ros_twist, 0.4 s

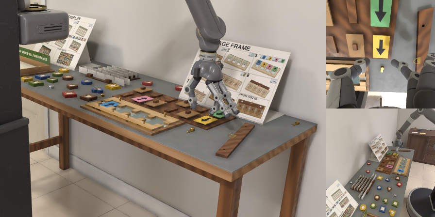R 525 -385 76, 0 0 -100, -19 -98 0, 58, tips 0 -42 176, 30 122 159, 0 40 178, -30 124 157. Base. Camera -802 -980 539, 82 47 -32, 51 -86 6

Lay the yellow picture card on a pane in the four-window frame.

twist: {linear: {x: 0.061, y: -0.012, z: -0.050}, angular: {x: 0.00, y: 0.00, z: 0.00}}
gripper: {position: 0.058}
thumb: {thumb_x: 0.000, thumb_y: 0.000, thumb_z: 0.000}
index: {index_x: 0.000, index_y: 0.000, index_z: 0.000}
middle: {middle_x: 0.000, middle_y: 0.000, middle_z: 0.000}
ring: {ring_x: 0.000, ring_y: 0.000, ring_z: 0.000}
cmd_vel: {linear: {x: 0.000, y: 0.000}, angular: {z: 0.000}}
